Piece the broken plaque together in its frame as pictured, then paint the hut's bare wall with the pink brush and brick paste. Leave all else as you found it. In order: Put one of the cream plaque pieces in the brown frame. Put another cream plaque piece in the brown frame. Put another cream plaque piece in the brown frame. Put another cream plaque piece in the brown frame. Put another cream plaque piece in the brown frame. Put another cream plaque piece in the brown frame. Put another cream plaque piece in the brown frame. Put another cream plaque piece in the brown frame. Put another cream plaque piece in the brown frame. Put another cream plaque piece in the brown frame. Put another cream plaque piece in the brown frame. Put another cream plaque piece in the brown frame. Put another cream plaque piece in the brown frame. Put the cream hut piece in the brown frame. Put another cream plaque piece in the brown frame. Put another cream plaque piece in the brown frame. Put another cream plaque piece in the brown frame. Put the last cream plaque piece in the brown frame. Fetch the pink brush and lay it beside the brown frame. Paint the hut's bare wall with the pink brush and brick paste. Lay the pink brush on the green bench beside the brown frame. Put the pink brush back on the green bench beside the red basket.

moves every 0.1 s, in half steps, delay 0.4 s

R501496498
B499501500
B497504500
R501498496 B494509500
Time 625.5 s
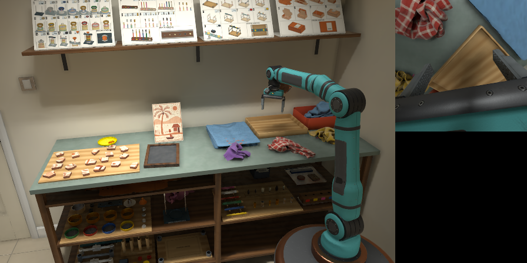C525 R610683706500600500410500544110

B491513499
B488518499
B485522499
B482526499
B479530499
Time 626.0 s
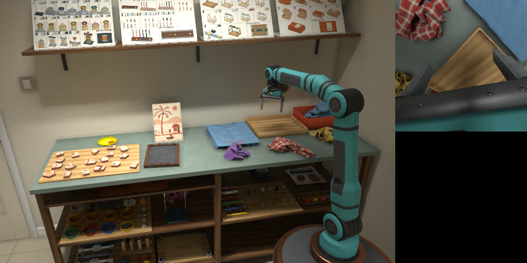C525 R608683705500600500410500544110

B476534499
B474538499
B472541499
B469544499
B467547499
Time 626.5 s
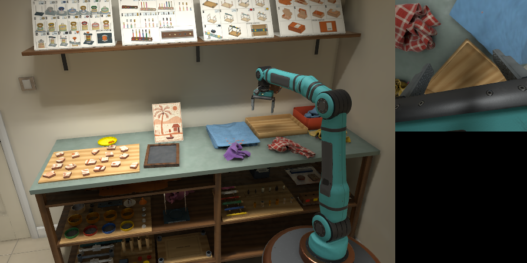C525 R592683703500600500410500544110

B465551498
B463554498
B462556498
B460557498
B459559498
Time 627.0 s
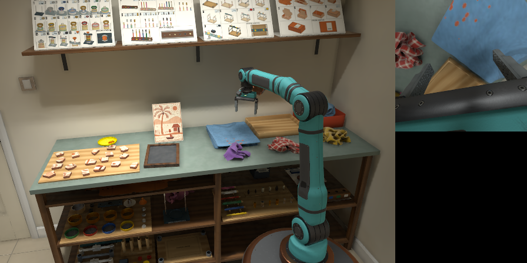C525 R566683699500600500410500545110

B458561498
B457562498
B456563498
B456563498
B456564498
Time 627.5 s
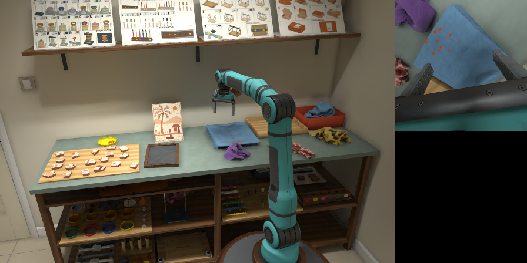C525 R527683694500600500411500545110

B456564498
B456563498
B457562498
B458562498
B459561498
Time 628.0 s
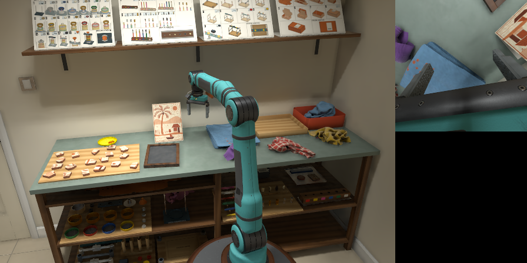C525 R488683689500600500411500546110

B459559498
B460556498
B462554498
B464552499
B466550499
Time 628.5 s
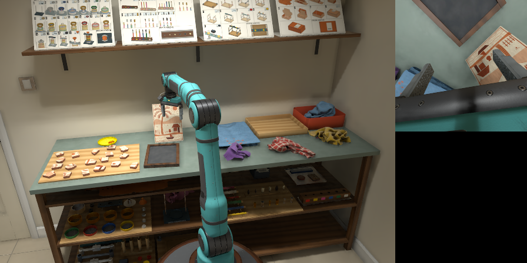C525 R454683685500600500412500547110

B468547498
B470543498
B473539499
B475536499
B478533499
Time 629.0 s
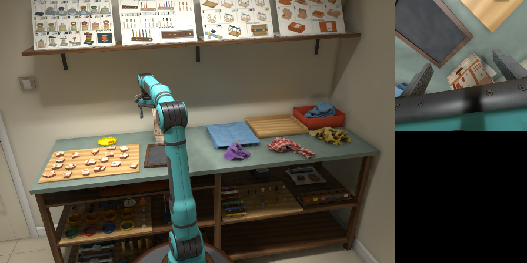C525 R419683681500600500412500547110

B480529499
B483524499
B486520499
B489516500
B492511500
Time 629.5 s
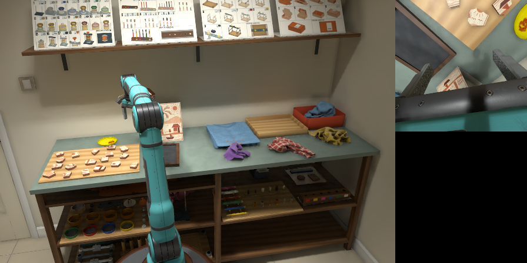C525 R399683679500600500412500547110

B495507500
hold
hold
hold
hold
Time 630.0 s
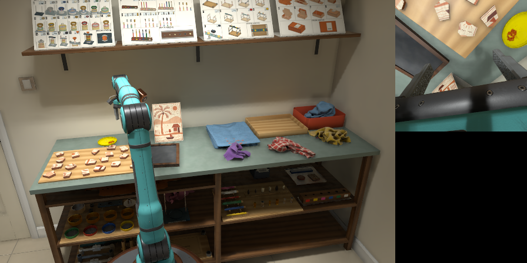C525 R389683678500600500412500548110

R503496495
R518492488508496496500
R537486476514492493500
R560476460527484489500
R577470452533480486500
R587466444540478483500
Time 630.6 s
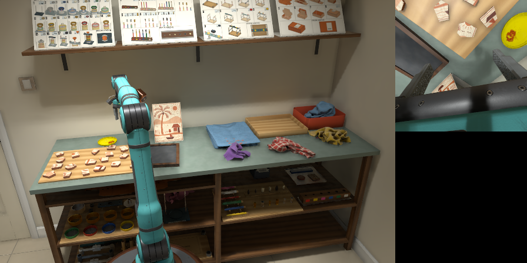C525 R389683678500600500412500548110

R589466444540478483500
R586466446541478484500
R579468449538480486500
R562474460530484491500
R543480471520490494500
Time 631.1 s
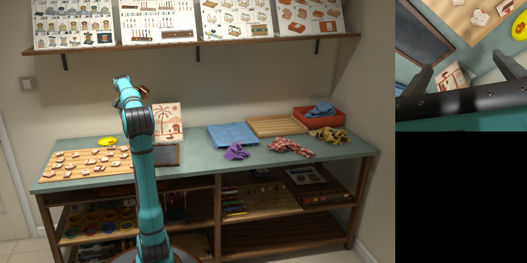C525 R402679670507598519407500537110

R522488485512494496500
hold
hold
hold
hold
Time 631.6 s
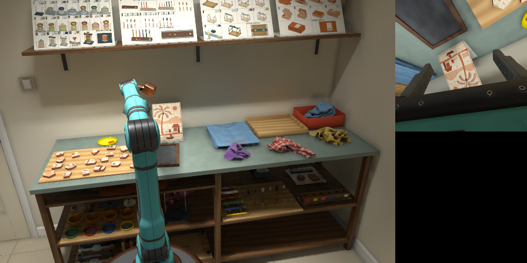C525 R418673660511589545403500524110

hold
R501496496
hold
R501496496
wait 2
R480496487493500503500
R458496477485500505500
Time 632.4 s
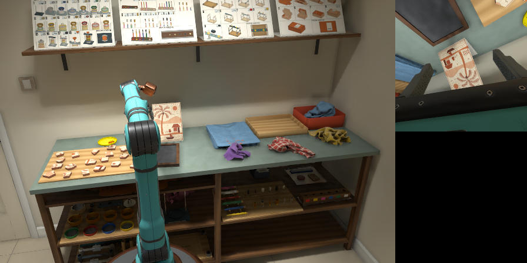C525 R419672660511587547403500523110

R426496463474500507500
R405496455466498509500
R391496448462498511500
R388494445460498510500
R387494443460498510500
R387494443457498510500
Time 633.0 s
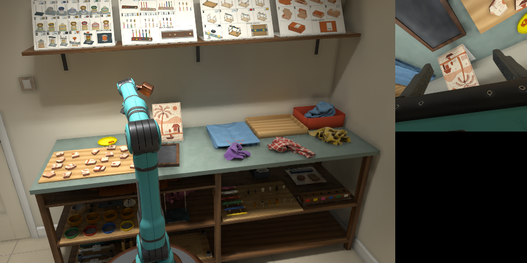C525 R412672656509591540403500523110

R391492443459498511500
R400492449463498509500
R424492460471498507500
R448494470480500506500
R472496484488500504500
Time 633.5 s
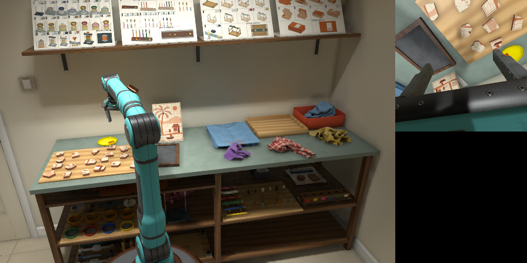C525 R388671645503599512402500521110

hold
R498498496
hold
hold
hold
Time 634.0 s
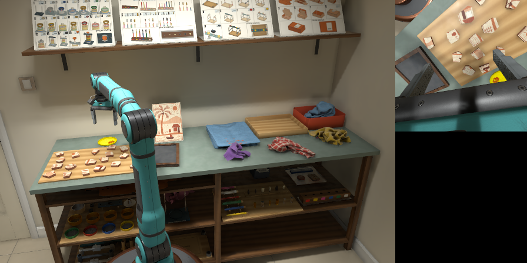C525 R372670637498600491402500521110

R477492492500496500500
R449484486497490501500
R414474477497484501500
R396470473494480501500
R381466470494476501500
R378466468494476501500
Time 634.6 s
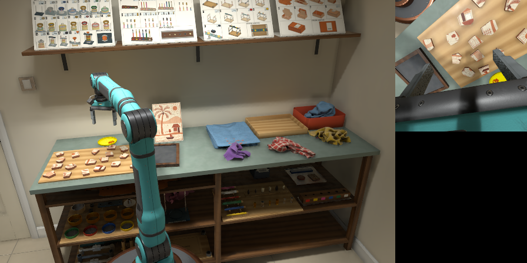C525 R371670636498600490402500520110

R375464468494474501500
R376464467494476501500
R379466469493476500500
R387468471493478500500
R411474475494482501500
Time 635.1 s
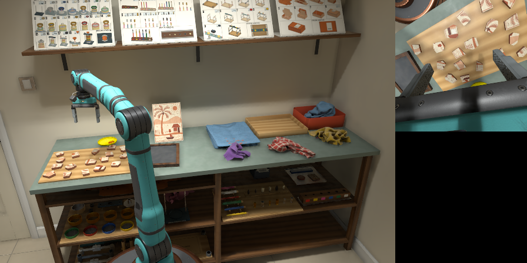C525 R345663630500599487400500503110

R440482482496488502500
R470488487
hold
hold
hold
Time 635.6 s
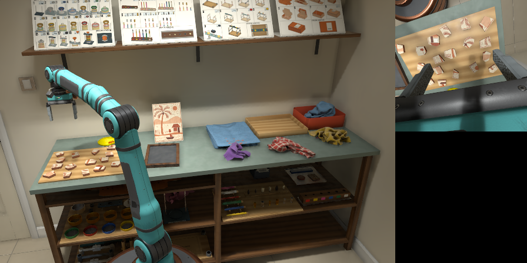C525 R322657625503598483401501486110

R514518504502484501460
R531540511504468501460
R551570521508448503460
R563588527509436504477
R573600531511428505500
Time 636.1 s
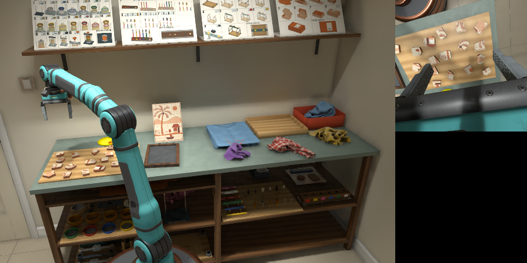C525 R318656623503598482401500484110

R575602532510426507500
R575602532512424508500
R573602531511424509500
R571604530508424510500
R571604530506424509500
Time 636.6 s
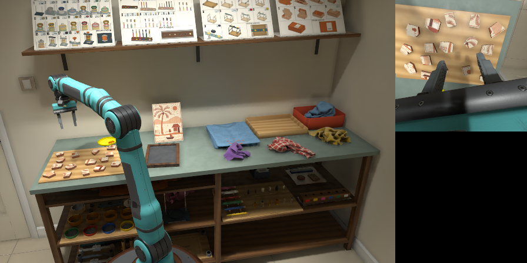C525 R329672629506599489415499448056

R573604531504424508500
R571602530504424508500
R570598529503426507500
R565592526501432503500
R553572518502446501500
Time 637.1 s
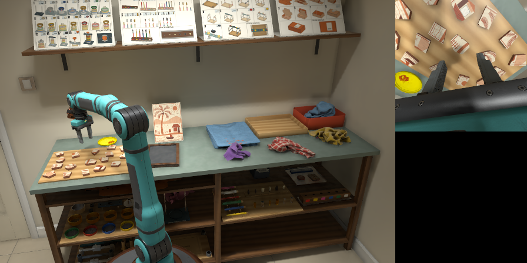C525 R345696636503600498459499409056

R537550512500462500500
R520524506
R509508501500492500500
hold
hold
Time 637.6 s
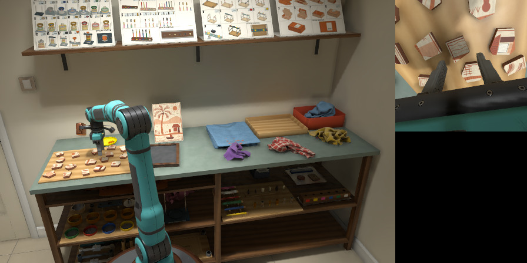C525 R359718643500600500513500401056

hold
R500514500501500498492
R500530500
R498540499
R499532497
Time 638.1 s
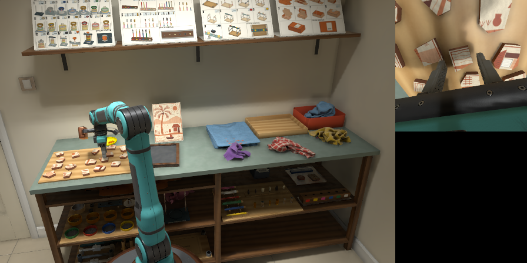C525 R362721644500600500522500402056

R501518496
hold
hold
R501496498
hold
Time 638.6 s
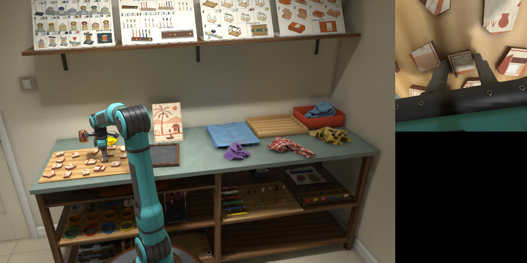C525 R362728644500600500522500402048

hold
hold
R501498498500500500487
hold
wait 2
R501484498500502500494
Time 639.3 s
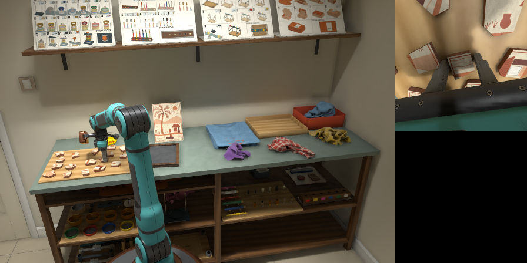C525 R362728644500600500522500402048

R502460497
R522442495502512501500
R559438491502530501500
R596452489500548500500
R618474484500560500500
R627490485500566500500
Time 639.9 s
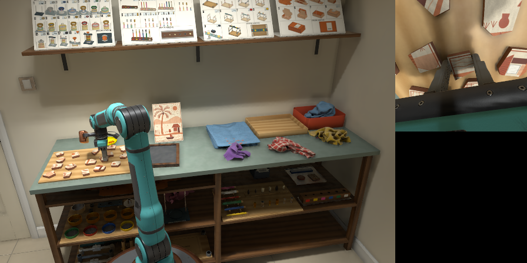C525 R362726644500600500521500402041

R631498483501568498500
R632498484501568498500
R632500484499568497500
R634500485499568497500
R634500485499568497500
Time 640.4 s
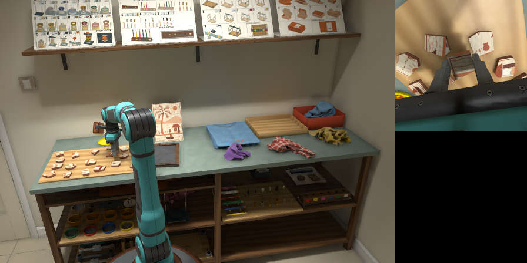C525 R382717642499600500486500401041

R635500483501568498500
R632500484501568498500
R632500484499568497500
R632504484499568497500
R631508486501566496500
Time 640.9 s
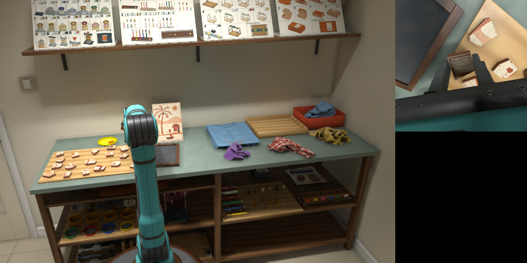C525 R414718640499600499433499426041

R627516485501564496500
R609518487499554497500
R580518490499540497500
R549512494499524497500
R522506495499512497500
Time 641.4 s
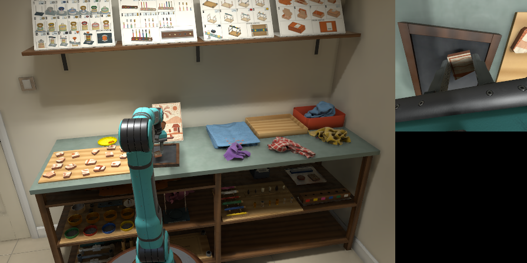C525 R441719637498600500406498465041

hold
hold
R500498500
hold
hold
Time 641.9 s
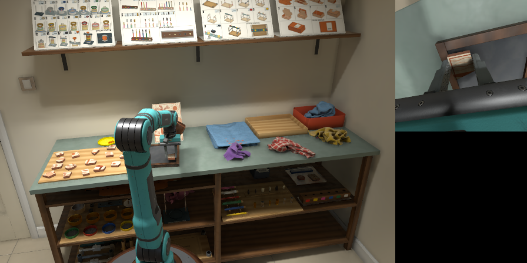C525 R458722635500600500400500494041

hold
R498498499
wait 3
R501500498
R503502499
R503506499
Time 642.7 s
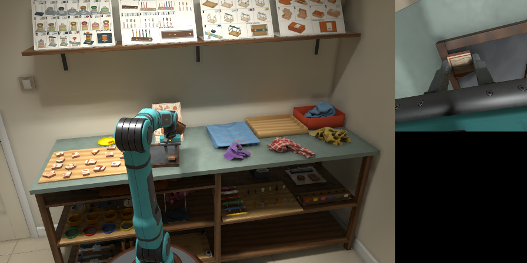C525 R458722636500600500400500495041

R500508500
R498508499
R499508497
R499510497
R501510498
R501510498
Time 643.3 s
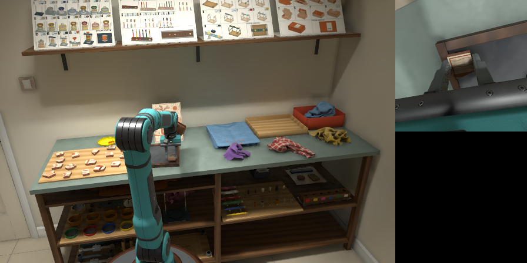C525 R458724636500600500400500495041

R501508498
R499506497
R501502496
hold
R502498497
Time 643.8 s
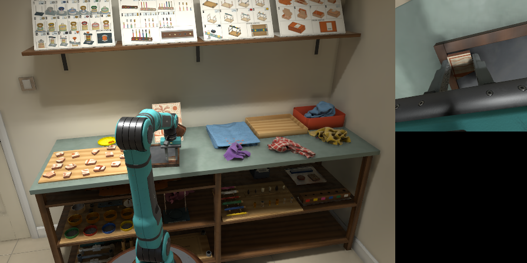C525 R458726636500600499400500494041

hold
hold
hold
R499498497500498500523
hold
hold
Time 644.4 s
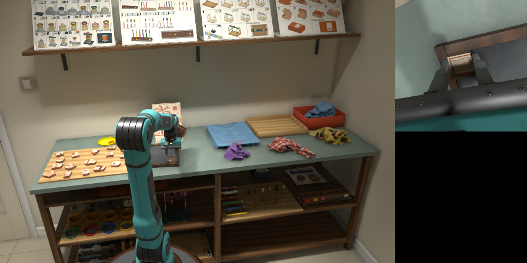C525 R458727635500600500400500494041

hold
R498494499
R496474499
R486452503
R451448513503492499500
R415460523500484500500
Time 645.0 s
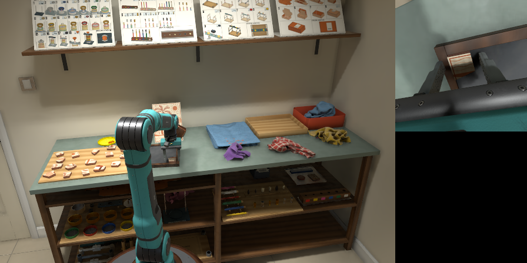C525 R458727635500600500400500494064

R385478533500478500500
R376490536500476500500
R372498535502476501500
R372500535501476503500
R372500535499476502500
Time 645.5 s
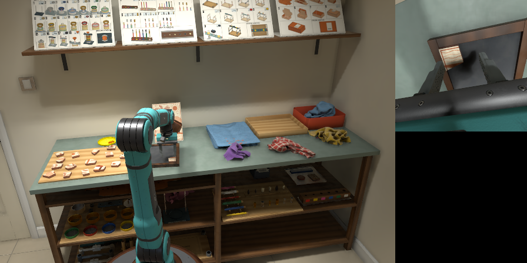C525 R451720637500600500401500489064

R370498537499476502500
R370500537499476502500
R370500537501476503500
R373500537501476503500
R373498537501476503500
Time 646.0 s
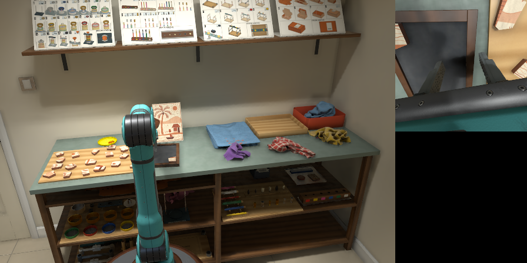C525 R420719646501600500405501469064

R373498537501476503500
R372500535501476503500
R372500535500476500500
R372500535500476500500
R373500537501474503500
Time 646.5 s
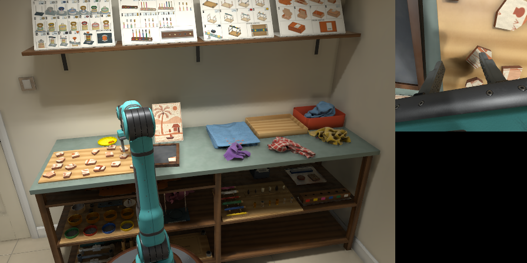C525 R391719655501600500412500452064

R373502537501474503500
R377506534501476503500
R384510534499478502500
R410510525499484502500
R439508517502488501500
